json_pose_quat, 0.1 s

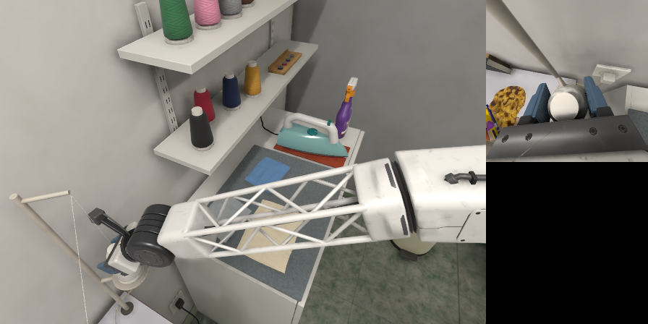R 724 -915 246, 47 -61 -64, -79 -61 0, 51. Camera 691 -476 825, -47 -54 -69, -73 69 -4
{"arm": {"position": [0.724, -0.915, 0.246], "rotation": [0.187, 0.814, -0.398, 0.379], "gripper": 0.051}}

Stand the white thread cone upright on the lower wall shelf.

{"arm": {"position": [0.724, -0.915, 0.251], "gripper": 0.042}}
